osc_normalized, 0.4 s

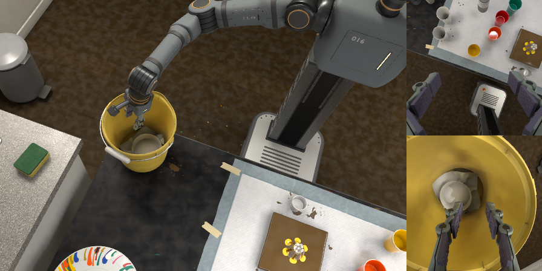R 450 -608 211, 7 -17 -98, -57 -82 10, 40. L 389 330 458, 39 14 -91, 35 -94 0, 106. Camera 983 -284 1346, -44 -7 -89, -33 94 9

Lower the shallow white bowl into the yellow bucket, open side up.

[0.016, 0.006, 0.488, -0.098, -0.044, 0.006, 0.25, 0.000, 0.000, 0.000, 0.000, 0.000, 0.000, -1.00]
